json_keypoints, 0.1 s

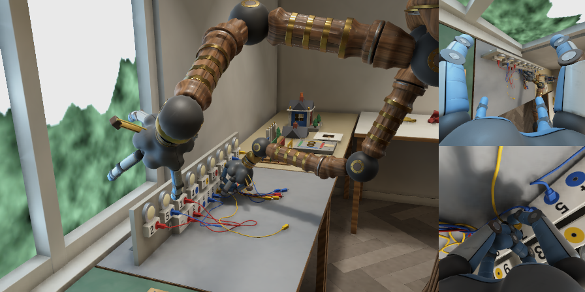R 825 -276 34, 63 0 -77, 77 1 63, 0, tips 0 18 153, 11 -11 172, 0 -24 110, -9 -11 171. L 702 455 440, 61 -61 -51, 56 -13 82, 195, tips 0 110 179, 110 0 179, 0 -110 179, -110 0 179. Base. Camera 186 1276 747, 37 -88 -29, -93 -38 -3
{"right": {"points": [749.4, -276.0, 127.1, 817.6, -275.6, 27.9, 833.1, -275.5, 40.6], "thumb": [0.0, 17.5, 153.3], "index": [10.5, -11.0, 171.5], "middle": [0.0, -23.7, 109.9], "ring": [-9.2, -10.5, 171.0]}, "left": {"points": [629.4, 528.4, 500.6, 762.5, 441.6, 527.9, 642.3, 469.0, 351.3], "thumb": [0.0, 109.7, 178.8], "index": [109.8, 0.0, 178.8], "middle": [0.0, -109.8, 178.8], "ring": [-109.8, 0.0, 178.8]}, "base": [0.0, 0.0, 0.000]}

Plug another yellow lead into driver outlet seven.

{"right": {"points": [764.6, -273.5, 126.1, 834.0, -273.3, 27.7, 849.4, -273.2, 40.6], "thumb": [0.0, 22.5, 146.3], "index": [-6.3, 0.8, 161.4], "middle": [0.0, -26.2, 113.7], "ring": [6.7, -0.2, 161.1]}, "left": {"points": [630.6, 528.1, 500.2, 763.7, 441.3, 527.2, 643.2, 468.7, 350.8]}}
